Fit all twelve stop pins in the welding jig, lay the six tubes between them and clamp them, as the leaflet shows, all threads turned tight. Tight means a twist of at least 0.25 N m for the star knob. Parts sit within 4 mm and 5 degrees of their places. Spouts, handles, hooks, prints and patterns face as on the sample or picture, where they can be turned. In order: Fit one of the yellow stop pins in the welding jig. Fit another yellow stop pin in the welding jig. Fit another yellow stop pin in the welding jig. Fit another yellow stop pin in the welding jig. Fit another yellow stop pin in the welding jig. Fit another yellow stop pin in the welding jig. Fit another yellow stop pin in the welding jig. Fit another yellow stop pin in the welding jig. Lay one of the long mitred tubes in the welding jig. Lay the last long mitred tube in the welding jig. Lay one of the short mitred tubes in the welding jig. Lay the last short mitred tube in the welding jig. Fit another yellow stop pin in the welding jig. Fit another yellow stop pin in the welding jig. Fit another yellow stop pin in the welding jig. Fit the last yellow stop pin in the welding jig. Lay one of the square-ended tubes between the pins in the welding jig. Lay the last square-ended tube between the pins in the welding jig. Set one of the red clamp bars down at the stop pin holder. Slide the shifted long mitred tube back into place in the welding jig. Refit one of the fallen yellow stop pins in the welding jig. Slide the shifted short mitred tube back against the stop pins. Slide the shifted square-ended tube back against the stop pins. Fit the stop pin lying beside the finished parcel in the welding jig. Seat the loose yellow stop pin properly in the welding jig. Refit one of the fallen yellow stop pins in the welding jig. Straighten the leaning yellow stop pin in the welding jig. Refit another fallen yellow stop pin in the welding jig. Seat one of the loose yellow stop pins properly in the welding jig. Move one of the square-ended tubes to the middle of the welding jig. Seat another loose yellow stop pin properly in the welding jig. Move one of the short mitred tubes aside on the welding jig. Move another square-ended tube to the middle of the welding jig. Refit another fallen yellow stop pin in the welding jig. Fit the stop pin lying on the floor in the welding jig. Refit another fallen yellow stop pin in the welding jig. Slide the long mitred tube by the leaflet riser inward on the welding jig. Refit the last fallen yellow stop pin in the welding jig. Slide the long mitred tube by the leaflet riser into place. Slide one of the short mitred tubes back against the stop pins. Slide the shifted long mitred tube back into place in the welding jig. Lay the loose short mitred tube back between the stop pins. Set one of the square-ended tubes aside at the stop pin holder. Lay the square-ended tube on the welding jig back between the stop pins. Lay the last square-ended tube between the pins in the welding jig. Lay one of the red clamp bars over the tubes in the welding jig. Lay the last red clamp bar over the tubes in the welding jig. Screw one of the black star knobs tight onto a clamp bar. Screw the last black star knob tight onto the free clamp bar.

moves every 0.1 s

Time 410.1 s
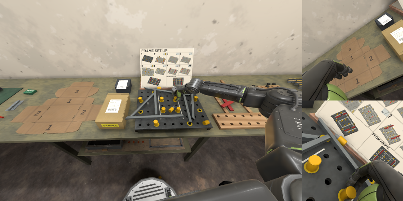C545 R546627382494600504480495598020t515528624i524564626m506562625r490542556l478542551e606559303 L382554281500600499517499401096t515512623i521394624m504394625r487393622l472396602e373544193 E490545

Rt500495500i499505500m500505500
Rt500493500i499508500m500508501r500499504l500499504
Rt500496500i500505500l500499503
Rt500499500m500503501r500499507l501498506
R501498499r500499505l500500503
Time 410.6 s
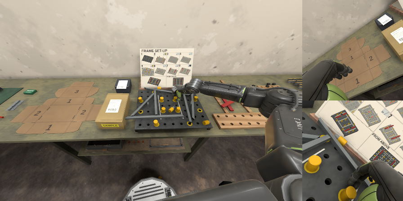C545 R546627382494600504480495598033t515523624i524571626m506570626r490541562l478540555e606559304 L382554281500600499517499401096t515512623i521394624m504394625r487393622l472396602e373544193 E490545

R501492499i500499500r500499504l500500503
R501484499500499500500r500500502l500500502
R499473496500497499500r500500502
R497468492501495497500
R494475485503491494500l500500501
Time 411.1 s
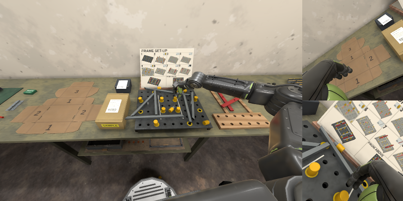C545 R545616380497600505474494596031t515524624i523570626m506570626r490540565l478540558e607556302 L382554281500600499517499401096t515512623i521394624m504394625r487393622l472396602e373544193 E490545

R491488479504487492500
R490497477504486492500
R490499477505485492500l501499501
R490500477505485492500
R490500476505485492500e505497496
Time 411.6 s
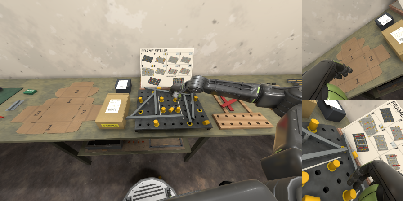C545 R540614369510598515449492585031t515524624i523570626m506570626r490540566l479539559e610554299 L382554281500600499517499401096t515512623i521394624m504394625r487393622l472396602e373544193 E490545

R491500476506485493500e505496495
R491500476507485493500
R491504477507486494500
R492509479506487494500
R495513486504491496500
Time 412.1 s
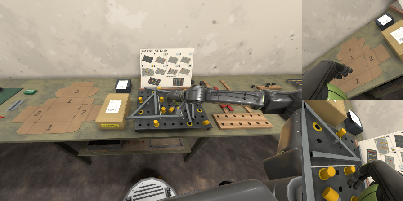C545 R535617358516594530428490568031t515524624i523570626m506570626r490540566l479539559e613555297 L382554281500600499517499401096t515512623i521394624m504394625r487393622l472396602e374544193 E490545

R498515493502495498500
R499510497
hold
hold
hold
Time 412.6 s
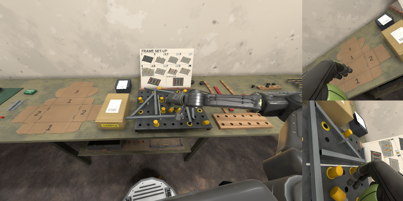C545 R534621357516594531426490566031t515524624i523570626m506570626r490540566l479539559e613557297 L382554281500600499517499401096t515512623i521394624m504394625r487393622l472396602e374544193 E490545

R501504500500499501500
R501510500
R501515499500499500500
R501516499
R501513500
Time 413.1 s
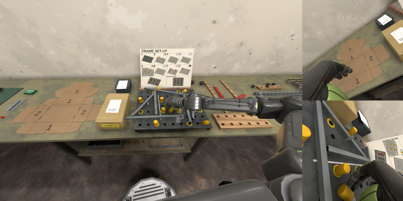C545 R534626357515594531425490565031t515524624i523570626m506570626r490540566l479539559e612559297 L382554281500600499517499401096t515512623i521394624m504394625r487393622l472396602e374544193 E490545

R500508500
R500503499
hold
hold
R501499500
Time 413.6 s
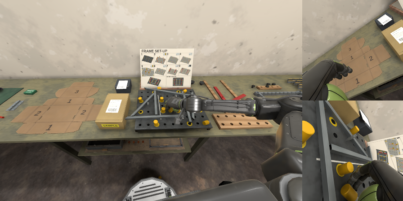C545 R534629357515594532425490565031t515524624i523570626m506570626r490540566l479539559e612561297 L382554281500600499517499401096t515512623i521394624m504394625r487393622l472396602e374544193 E490545

hold
hold
Rt500511500i500494500m500494500
hold
Rt500505500i500493500m500494500
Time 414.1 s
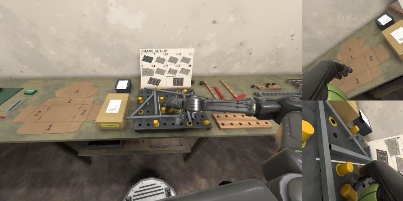C545 R534629357515594532425490565022t515530625i524567626m506566626r490540566l479539559e612561297 L382554281500600499517499401096t515512623i521394624m504394625r487393622l472396602e374544193 E490545

Ri500497499m500498499
Rt501505498i500496498m500496498r500500499l500500499
Rt502511497i499496499m500496498r500500497l500500497
Rt502514496i499495499m500495498
Rr500500497
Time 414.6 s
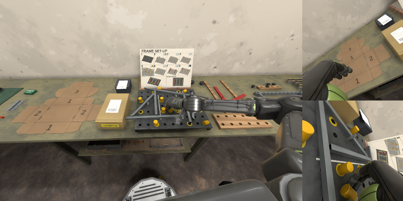C545 R534629357515594532425490565020t515530624i524565626m507565625r490540563l479539557e612561297 L382554281500600499517499401096t515512623i521394624m504394625r487393622l472396602e374544193 E490545

R501499500500501500500t501512497i499493498m499494498r500500497l501501498
R501499502500503500500l501501498
R501499504500506500500r500500497l501501498
R502498507500510500500r500500497l500500498
R503498509500513500500
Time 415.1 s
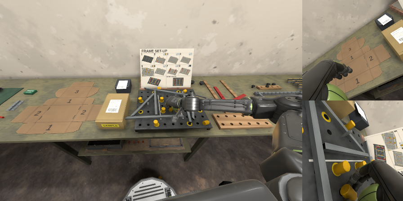C545 R535628359519594529433490573020t515530624i523565626m506564625r491540559l479540554e611561299 L382554281500600499517499401096t515512623i521394624m504394625r487393622l472396602e374544193 E490545

R503499509501513500500m500495498r499501498l500500498
R502500508501511500500e492501508
R502500505500508500500
R502499503500505500500r500501499l500501499
hold
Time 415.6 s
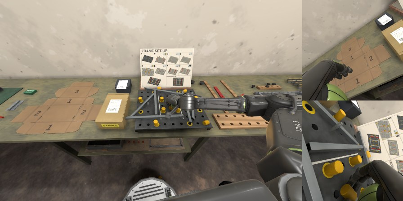C545 R536628362523594527445490583020t515530624i523565626m506564625r490541558l479540552e607562302 L382554281500600499517499401096t515512623i521394624m504394625r487393622l472396602e374544193 E490545

hold
Rr500501499l500501499
hold
Rt500506498i500497499m500498499
Rt501500500i500499500m500499500r500499501l500499501
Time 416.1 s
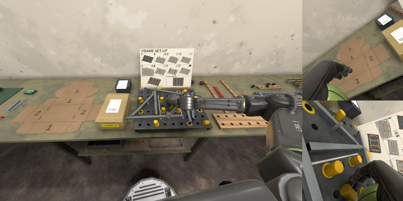C545 R536628362523594527445490583020t515529624i524565626m506565625r490542556l478542551e607562302 L382554281500600499517499401096t515512623i521394624m504394625r487393622l472396602e373544193 E490545

Rt500498500i500502500m500502500
Rt500496500i500504500m500504500
Rt500496500i500505500m500505500
hold
Rt500498500r500500502l501499502
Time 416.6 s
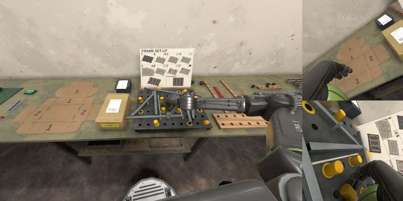C545 R536628362523594527445490583030t515525624i524570626m506569625r490541557l478541552e607562302 L382554281500600499517499401096t515512623i521394624m504394625r487393622l472396602e373544193 E490545

Rr500498503l501498503
R500500500501500499500i500499500r500499506l501499505
R500500499502501498500r500500504
R499500498504501495500r500500503l500500503
R498500497506501492500r500500502
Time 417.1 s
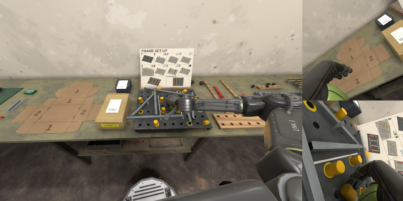C545 R536629362528591530445490583031t515524624i524570626m506570625r490540563l479539558e606563303 L382554281500600499517499401096t515512623i521394624m504394625r487393622l472396602e373544193 E490545

R497501497508502489500r500500502l500500502
R497501497510502488500
R497501497510502488500r500500502
R498501497509502488500r500500501
R498500498508501490500
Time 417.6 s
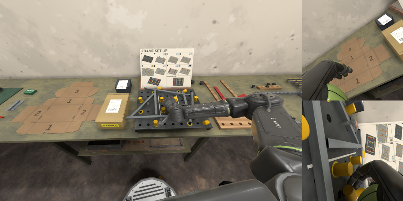C545 R535629361546578542445488583031t515524624i524570626m506570625r490540566l478539559e598567308 L382554281500600499517499401096t515512623i521394624m504394625r487393622l472396602e374544193 E490545

R499500499506501494500
R500500499503501497500
Re495498503
hold
R501499500500500500500
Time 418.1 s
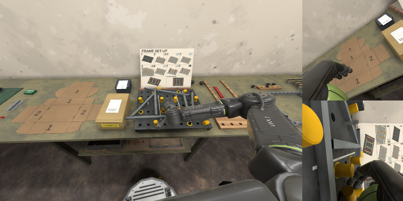C545 R535629361551573546445487583031t515524624i524570626m506570625r490540566l478539559e595568310 L382554281500600499517499401096t515512623i521394624m504394625r487393622l472396602e374544193 E490545

hold
hold
hold
hold
hold
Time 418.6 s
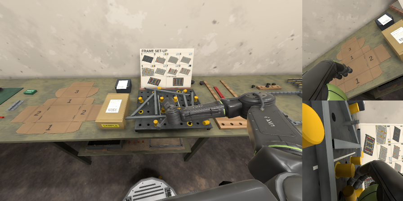C545 R535629361551573545445487583031t515524624i524570626m506570625r490540566l478539559e595568310 L382554281500600499517499401096t515512623i521394624m504394625r487393622l472396602e374544193 E490545

R502500499t500510500i500493500m500489500
hold
Rt500505500i500493500m500495500
Rt500502499i500497499m500498499
Rt501509497i499495498m500495497r500501499l500500499
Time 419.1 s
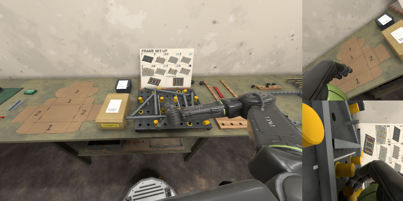C545 R535629361551573546445487583021t515528625i524564626m506564626r490540566l478539559e595568310 L382554281500600499517499401096t515512623i521394624m504394625r487393622l472396602e374544193 E490545

Rt501516495i499493497m500493496r500500497l501500497
R501498500t501513496i499494498m500494497
R501494500m500495498r500500497
R501491500r500500497l501500498
R501490499l500500498
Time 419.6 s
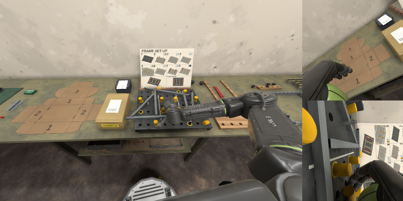C545 R535628361551573545445487583019t515530624i524564625m506563625r491540562l479539556e595567310 L382554281500600499517499401096t515512623i521394624m504394625r487393622l472396602e374544193 E490545

R500492499r500500497l500500498
R500495499t501513497m500494498r500500497l500500498
Rt501514496i499493498m500493497l500501498
Rt501516495i499492498m499492497r499501498l500501498
Rt501517495l500501498
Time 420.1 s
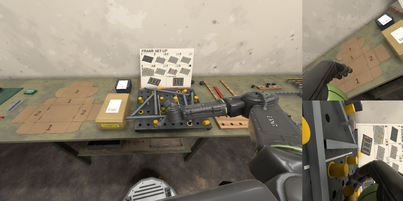C545 R535626361551573545445487583019t515530624i524564625m506563625r490540558l479540553e595567310 L382554281500600499517499401096t515512623i521394624m504394625r487393622l472396602e374544193 E490545

R501494500r500501498
R501486500m500492497r500501499l500501499
R502477500
R504470500499500502500
R509466504496500505500r500501499e516478492
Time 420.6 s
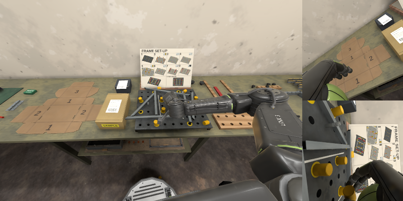C545 R535617361550574545445487583018t515530624i524564625m506563625r490541557l478541551e598563309 L382554281500600499517499401096t515512623i521394624m504394625r487393622l472396602e374543193 E490545

R517468508492499509500
R523473511490499513500
R525483512488499515500
R526490513488499515500
R526494513488500515500
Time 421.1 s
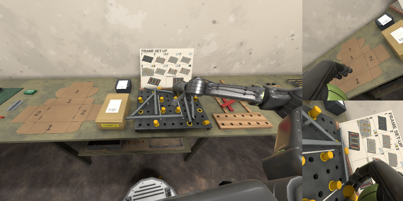C545 R546607368529591528447491584018t515530624i524564625m506563625r490542556l478541551e611554298 L382554281500600499517499401096t515512623i521394624m504394625r487393622l472396602e373544193 E490545

R526496512488500516500
R525498510488499516500
R525498507488499515500
R526498505488499516500
R525499503488499516500
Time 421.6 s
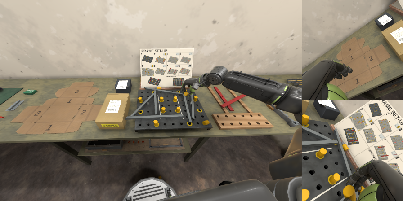C545 R559606371500600507448494585018t515530624i524564625m506563625r490542556l478541551e619554289 L382554281500600499517499401096t515512623i521394624m504394625r487393622l472396602e373544193 E490545

R525500500488499515500
R524499497488499515500
R524499494488500516500
R524500491488500516500
R524500489488499515500
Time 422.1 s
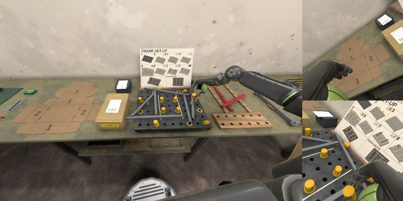C545 R571606368472595485449498586018t515530624i524564625m506563625r490542556l478541551e621556285 L382554281500600499517499401096t515512623i521394624m504394625r487393622l472396602e373544193 E490545

R523500488488498515500
R523501487487499516500
R523506486487499516500
R522512487488499515500
R518519489490499512500e495509506
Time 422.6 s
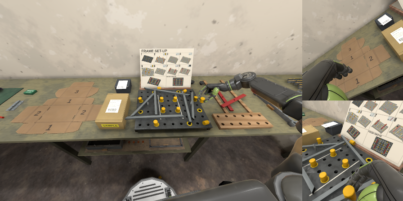C545 R582610361448578465447502585018t515530624i524564625m506563625r490542556l478541551e621560285 L382554281500600499517499401096t515512623i521394624m504394625r487393622l472396602e373543193 E490545

R513526492493500508500e494510508
R507526495496500505500e494512507
R502522498
R499515499
hold
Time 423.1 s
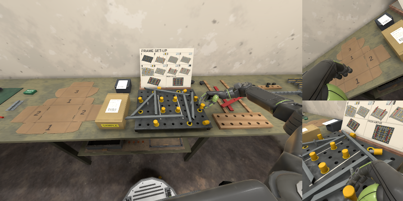C545 R584621359443572461447503585018t515530624i524564625m506563625r490542556l478541551e618565288 L382554281500600499517499401096t515512623i521394624m504394625r487393622l472396602e373544193 E490545

hold
hold
hold
hold
hold
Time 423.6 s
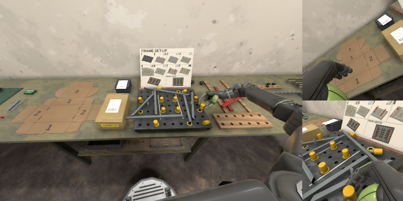C545 R584621359443573461447503585018t515530624i524564625m506563625r490542556l478541551e618565288 L382554281500600499517499401096t515512623i521394624m504394625r487393622l472396602e373544193 E490545

R499498500
hold
hold
hold
R500500499501501502500
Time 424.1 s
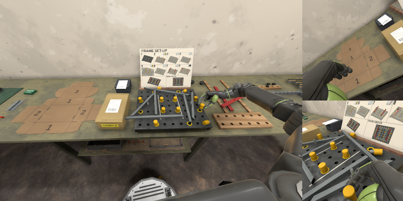C545 R584621359443573461447503585018t515530624i524564625m506563625r490542556l478541551e618565288 L382554281500600499517499401096t515512623i521394624m504394625r487393622l472396602e373544193 E490545

R501502499503501504500
R501504498503501504500
R500506499502501503500e499509497
R500507499e499510498
R500509499e498509500
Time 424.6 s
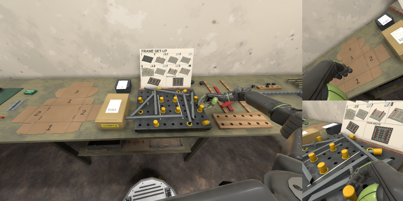C545 R584624359439571465448498586018t515530624i524564625m506563625r490542556l478541551e618569287 L382554281500600499517499401096t515512623i521394624m504394625r487393622l472396602e373543193 E490545

R500509500e497508501
R500508500
R499505499
R499501499
hold
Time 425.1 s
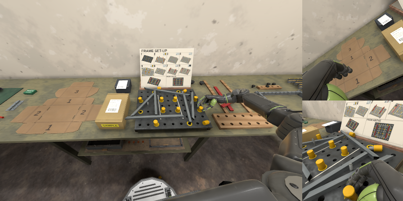C545 R584628359439571465448498585018t515530624i524564625m506563625r490542556l478541551e617571287 L382554281500600499517499401096t515512623i521394624m504394625r487393622l472396602e373544193 E490545

hold
Rt500509498i499496499m500496499
Rt499500500i500499500m500499500
Rt500498500i500502500m500502500
Rt500496500i500504500m500504500
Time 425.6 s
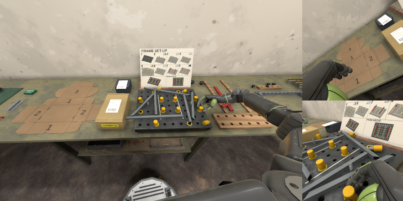C545 R584628359439571465448498585022t515528624i524565626m506565625r490542556l478541551e617571287 L382554281500600499517499401096t515512623i521394624m504394625r487393622l472396602e373544193 E490545

Rt500493500i500508500m500508500r500499502l500499501
Rm500507500r500497503l500499504
Rt500496500r500499506l500499503
Rm500501500l501499506
Rr500500503
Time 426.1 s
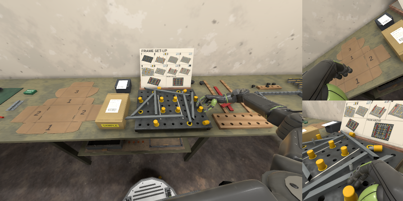C545 R584628359439571465448498585035t515522624i524572626m506572625r490540561l478540555e617571287 L382554281500600499517499401096t515512623i521394624m504394625r487393622l472396602e373544193 E490545

Ri499500500r500500502
R500495500r500500502l500500502
R500488500r500500502
R498476499r500500502e506494493
R495465497500499499500r500500502
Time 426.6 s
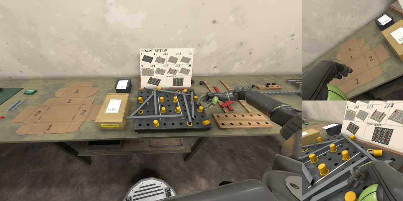C545 R583621359439571465448498585035t515521624i523572626m506572625r490540565l479540559e619570286 L382554281500600499517499401096t515512623i521394624m504394625r487393622l472396602e373544193 E490545

R485464493502497495500
R468473489504494491500
R455484484506491488500
R450492482507490486500
R450497482508490486500
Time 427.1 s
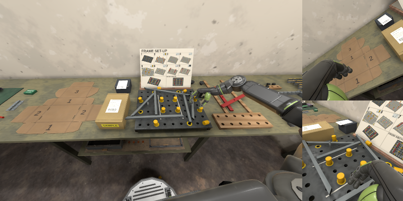C545 R565611352459584465437502578035t515521624i523572626m506572625r490540566l479540559e623563281 L382554281500600499517499401096t515512623i521394624m504394625r487393622l472396602e373544193 E490545

R448498481509489487500
R448498481509489487500
R449498481509489487500e491497516
R450498481510490488500e488498519
R450499481510490488500e484498524
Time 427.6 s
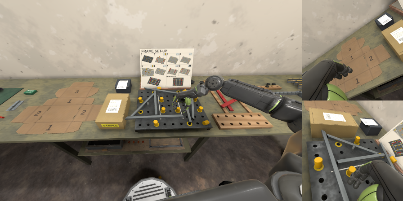C545 R538612343487596475424506564035t515521624i523572626m506572625r490540566l479540559e619562287 L382554281500600499517499401096t515512623i521394624m504394625r487393622l472396602e373544193 E490545

R450499481510490488500
R450499480511489488500
R451499480511490489500
R453502481511490490500
R460508484510491492500
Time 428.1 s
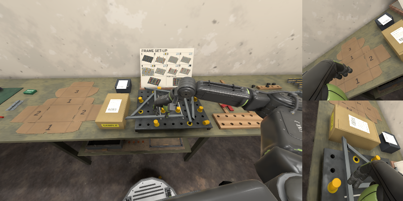C545 R513612333511599495414512550035t515521624i523572626m506572625r490540566l479540559e605562304 L382554281500600499517499401096t515512623i521394624m504394625r487393622l472396602e373544193 E490545

R473517489507494495500
R486523493504497497500
R496523497
R501520499
R502517500
